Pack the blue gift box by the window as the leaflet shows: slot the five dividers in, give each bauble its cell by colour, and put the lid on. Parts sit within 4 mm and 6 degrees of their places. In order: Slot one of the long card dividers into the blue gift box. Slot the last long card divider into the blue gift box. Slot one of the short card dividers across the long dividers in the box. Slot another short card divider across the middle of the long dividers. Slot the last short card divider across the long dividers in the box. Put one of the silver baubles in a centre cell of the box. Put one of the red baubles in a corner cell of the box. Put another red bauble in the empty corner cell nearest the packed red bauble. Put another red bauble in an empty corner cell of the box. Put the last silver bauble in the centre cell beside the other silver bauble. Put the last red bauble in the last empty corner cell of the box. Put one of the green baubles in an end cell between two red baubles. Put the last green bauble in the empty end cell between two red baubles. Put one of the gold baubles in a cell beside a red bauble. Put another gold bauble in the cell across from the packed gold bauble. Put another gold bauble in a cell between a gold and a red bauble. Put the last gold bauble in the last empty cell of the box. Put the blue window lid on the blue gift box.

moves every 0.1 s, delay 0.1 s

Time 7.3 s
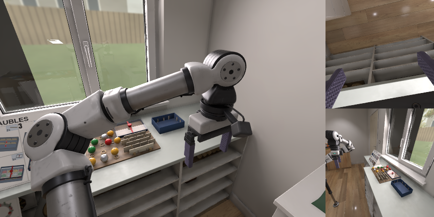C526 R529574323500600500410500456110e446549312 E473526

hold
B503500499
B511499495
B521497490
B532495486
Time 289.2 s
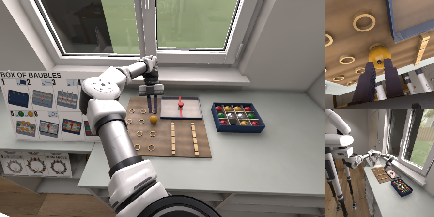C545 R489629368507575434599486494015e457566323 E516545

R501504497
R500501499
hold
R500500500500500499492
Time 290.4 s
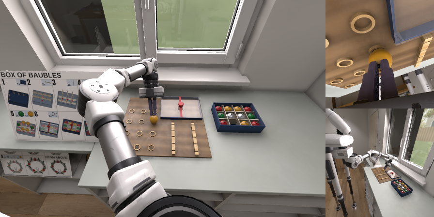C545 R489631367507575434599485494005e456566322 E516545

R501482499501500501500
R507475499506499501500
R515474498511499502500
R531477496514499502500e497467487
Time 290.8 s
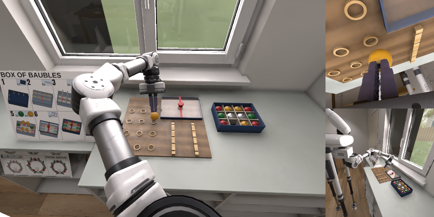C545 R492621366506580441599488494005e454558319 E516545

R545483495514499502500
R552488494512499501500
R554491494511499501500e509488501
R554492494511499501500e509499506
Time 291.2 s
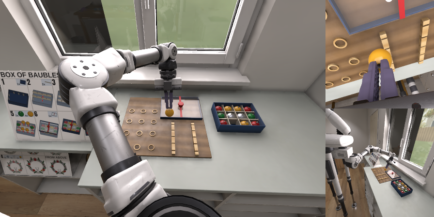C545 R510616364505589455599491493005e456549317 E516545

R554492495510499501500e510508510
R554492495509499500500e516505512
R555492494509499500500e520506514
R554491494509499501500e524501513
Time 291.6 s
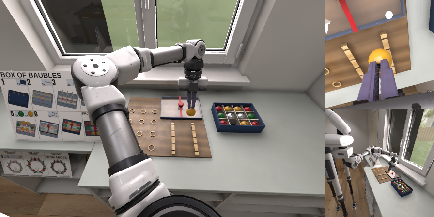C545 R537612361504596471600494493005e463550322 E516545

R554492494509499501500e529496512
R554492495510499501500e530501513
R554492494511499500500e533501513
R554493494511499500500e535501512
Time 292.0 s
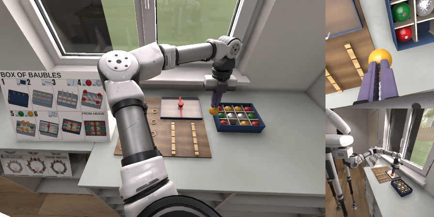C545 R560608358503599485600496494005e477550327 E516545

R553494494512499501500e537502511
R546499494513499501500e534498507
R537505495514499501500e527500505
R522514496511499500500e515511506
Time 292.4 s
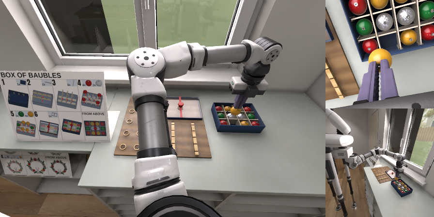C545 R578607355501600501600499495005e489550330 E516545

R510521498507499500500e505514505
R502521500504499500500
R500514500
R499507500
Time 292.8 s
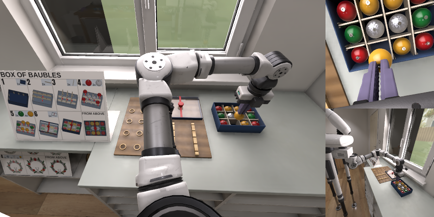C545 R583616355501599511600500496005e493554333 E516545

hold
hold
hold
R501508500500500502500
R501516501500500504500
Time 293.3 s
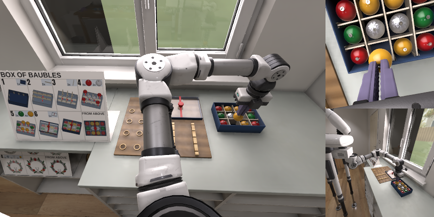C545 R582616355500599511600500496005e494555333 E516545

R500521501500500504500
R499522500
R500521500
R500518500
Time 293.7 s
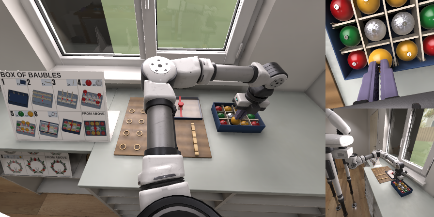C545 R583626355496599511600505496005e496559334 E516545

R500513500
R500509500
R500504500
hold
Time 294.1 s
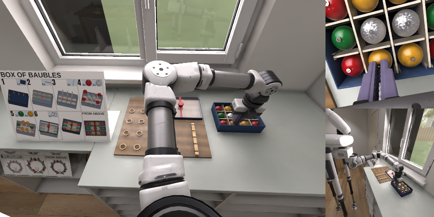C545 R583631355496599511600504496005e496561334 E516545

hold
R500500500500500500510
hold
hold
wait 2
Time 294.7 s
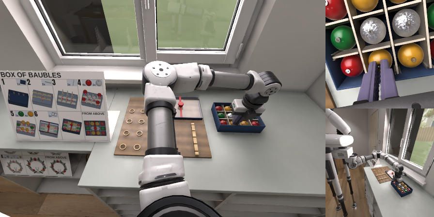C545 R583631355496599511600504496015e496561334 E516545

hold
R500495500
R500487500
R499479505498500499535
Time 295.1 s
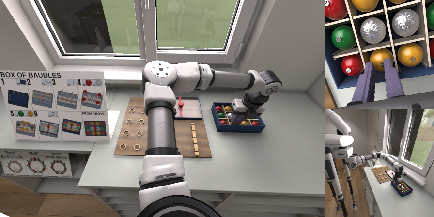C545 R583628355496599511600504496015e496559334 E516545

R498473513496500499500
R497476524495500498500
R496485535494500498500
R494494539495500498500
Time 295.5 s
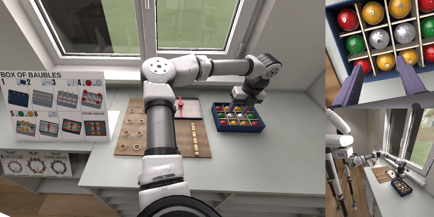C545 R581619365499600504600501496050e496558334 E516545

R495499535496500498500
R496500527498500499500
R498500517
R499500509
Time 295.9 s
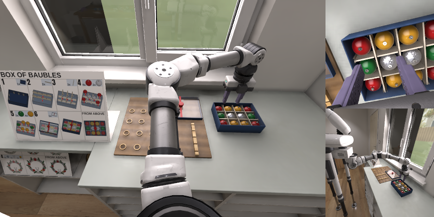C545 R580618377501600500600499496050e499561335 E516545

hold
R500501501
hold
hold
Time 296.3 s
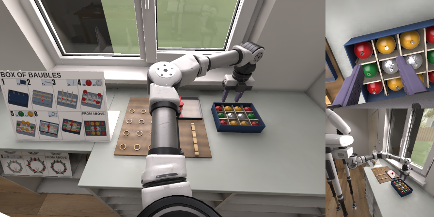C545 R580618378501600500600499496050e500561335 E516545

R501500490
R503500479500500500470
R505501466
R506503458
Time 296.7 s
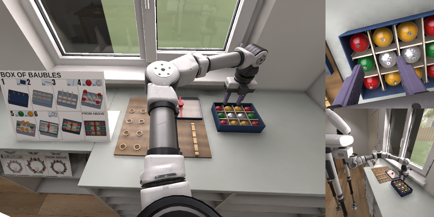C545 R581618372500600500600500496050e498561335 E516545

R506507460
R504511468
R503514481
R501512493
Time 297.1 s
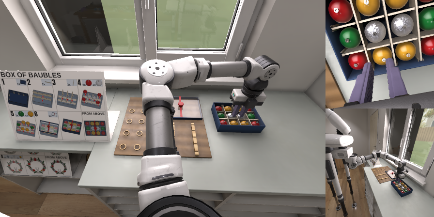C545 R583623356500600501600500496020e494560334 E516545

R500507499
hold
hold
hold
R501502500500500502495
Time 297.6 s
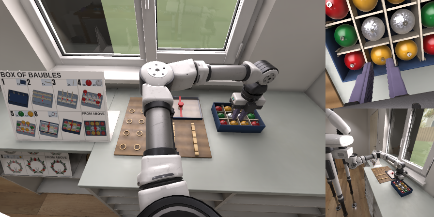C545 R583625355500600500600500496020e494561334 E516545

R503505500499500505500
R503507500499500507500
R502508500500500507500
R502508500500500506500
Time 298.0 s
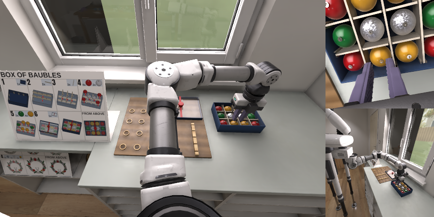C545 R583627355494600499600506496017e499561335 E516545

R501508500500500505500
R500508500
R499508500
hold
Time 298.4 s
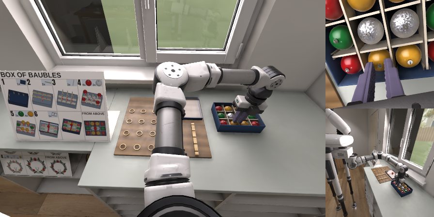C545 R584631355487599499599513496015e504562335 E516545

hold
R500501500500500500492
hold
hold
hold
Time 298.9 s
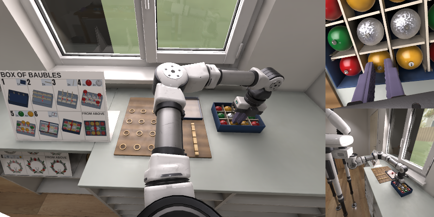C545 R584631355487599499599513496013e504562335 E516545

hold
R500502500500500500497
hold
hold
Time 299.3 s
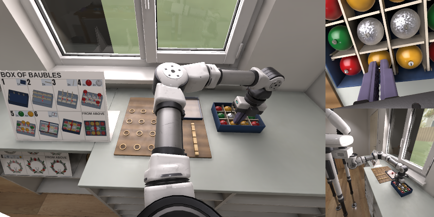C545 R584631355487599499599513496004e504562335 E516545

R500502500499500500509
hold
R500502500500500500500
hold
hold
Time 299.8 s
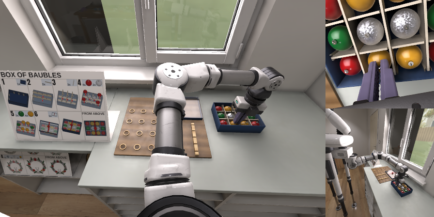C545 R584631355487599499599513496005e504562335 E516545

hold
hold
R498499500500500496500
R497497500501500491500
R497498501501500490500
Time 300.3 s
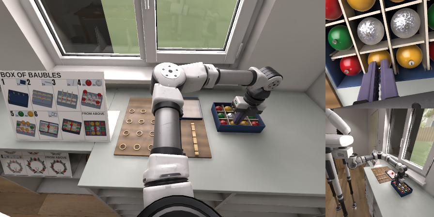C545 R583630355491600499600509496005e502562335 E516545

R498501500500500493500
R500502500500500496500
hold
hold
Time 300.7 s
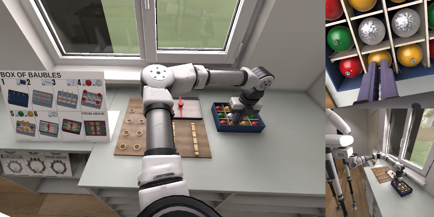C545 R583631355501600500600499496005e495563335 E516545

R500500500500500500510
hold
hold
hold
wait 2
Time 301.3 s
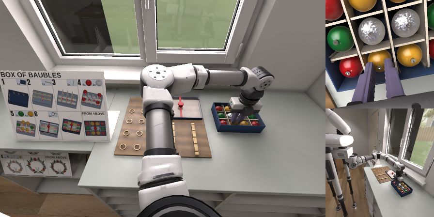C545 R583631355501600500600499496015e494563335 E516545

R500499500
R500491500
R498481501500500500535
R492473502
R484471503e486490496
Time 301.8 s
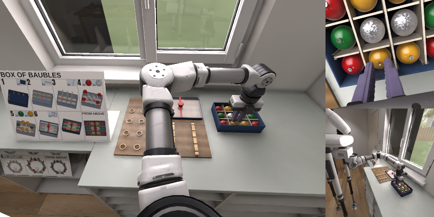C545 R582625356501600500600499496015e493560334 E516545

R475480505
R471492505
R476499504
R485501502
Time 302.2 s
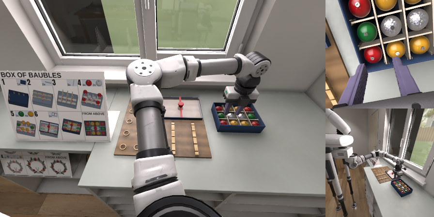C545 R572618358501600500600499496050e483558332 E516545

R494501501
hold
hold
R500500500
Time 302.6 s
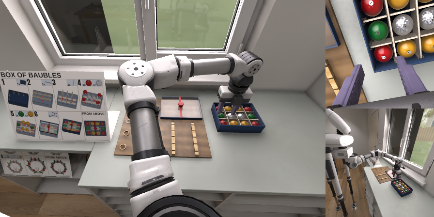C545 R569618358501600500600499496050e482558331 E516545

R498500501
R493499504
R486497509
R475498516
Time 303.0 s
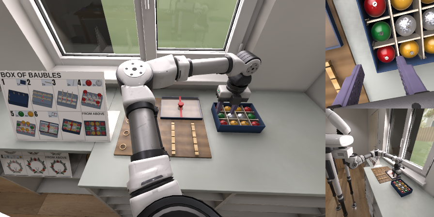C545 R566618360501600500600499496050e480558331 E516545

R464499522
R458500526
R456500528
R455501528
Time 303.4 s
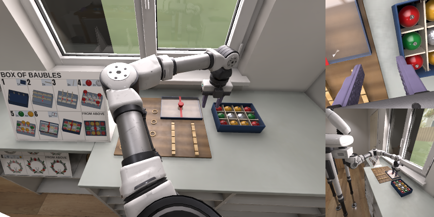C545 R549618371501600500600499496050e469559327 E516545

R455502528
R456504527
R459506526
R467511521
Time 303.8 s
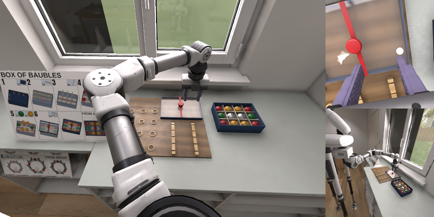C545 R530619383501600500600499496050e461561324 E516545

R476515515
R488514508500500501500
R496511502
R500507500
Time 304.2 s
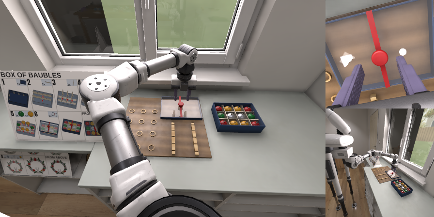C545 R524625387500600500600500496050e459564324 E516545

hold
hold
hold
R500505499500500500492
R500511499
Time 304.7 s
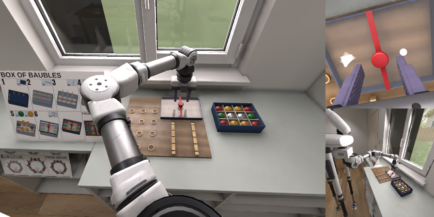C545 R524626387500600500600500496050e459565324 E516545

R500516500
R500517500
R500513500
R500508500
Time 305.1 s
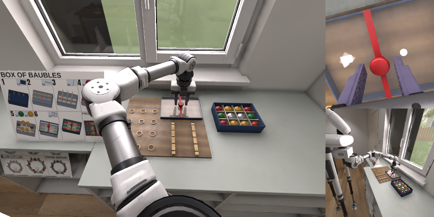C545 R524633387500600500600500496042e459568324 E516545

R500504500
hold
hold
R500500500500500500478
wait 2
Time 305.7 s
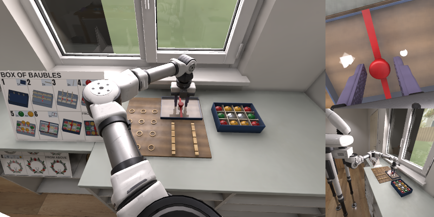C545 R524634387500600500600500496042e459569324 E516545

hold
hold
hold
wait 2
R500491500
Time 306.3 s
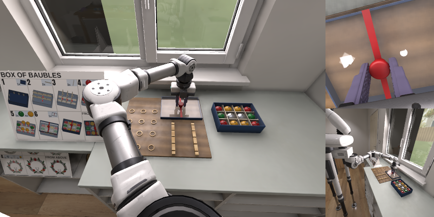C545 R524634387500600500600500496029e459569324 E516545

R502481500
R510470497
R521464494
R534469490
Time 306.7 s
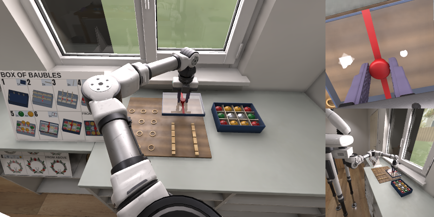C545 R527624386500600500600500496029e460565324 E516545

R543478487
R549487486e528497512
R551492486e530499512
R551497485
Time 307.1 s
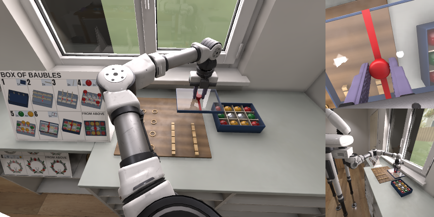C545 R548616379500600500600500496029e473560329 E516545

R551499485
R552501485
R552501485
R550501486
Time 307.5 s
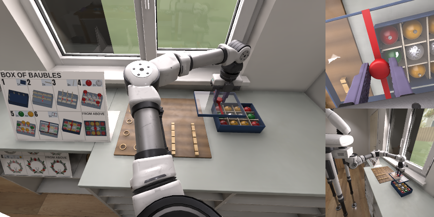C545 R571616373500600500600500496029e489559333 E516545

R547502486
R539505488
R530508492
R517509496
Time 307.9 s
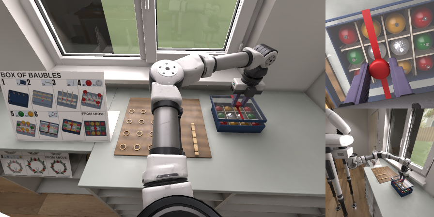C545 R588618368500600500600500496029e504561335 E516545

R506509498
R500506499
hold
hold
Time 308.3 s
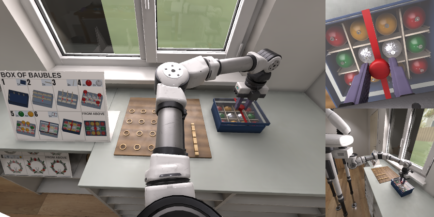C545 R589620367500600500600500496029e505562335 E516545

hold
R500503501
R500507501
R500509500
R500508500
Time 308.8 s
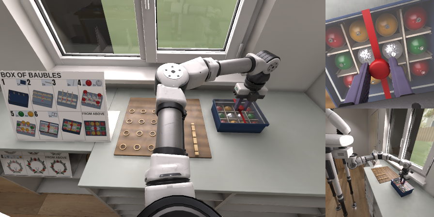C545 R589622367500600500600500496029e505563335 E516545

R499507500
R500507500
R500507500
R500506500
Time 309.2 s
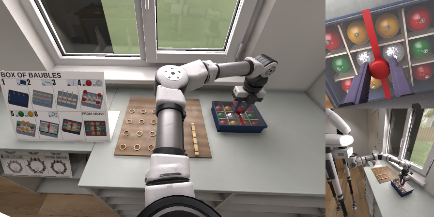C545 R589626367500600500600500496029e505565336 E516545

R500504500
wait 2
R500501500
R500500500501500500516
hold
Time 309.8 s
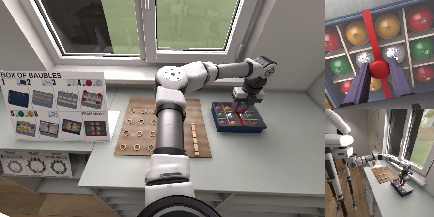C545 R589627367500600500600500496029e505565336 E516545

hold
hold
R500498500
R500491500
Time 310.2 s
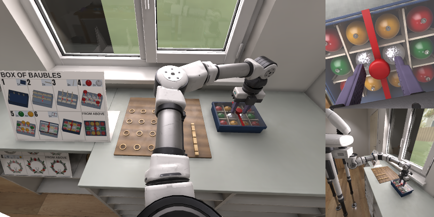C545 R589627367500600501600500496045e504564336 E516545

R500482500
R500468498
R500458496
R500455489
